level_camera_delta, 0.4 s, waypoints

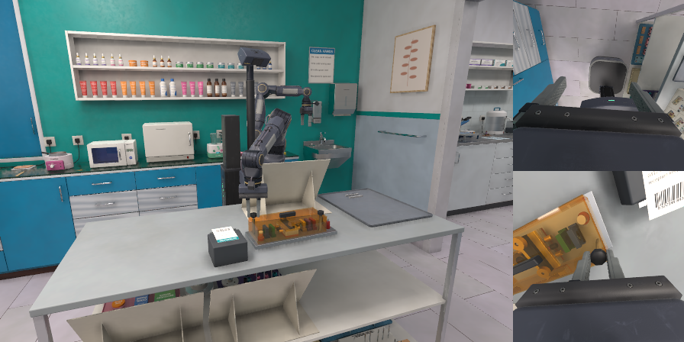R -18 432 1067, 0 100 0, -100 0 -3, 26. L 354 152 2062, 0 100 0, 27 0 -96, 110. Base. Camera 537, 0 23 97, 100 1 0

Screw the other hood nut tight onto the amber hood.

R499501501500605500490 L500500500 B500500500
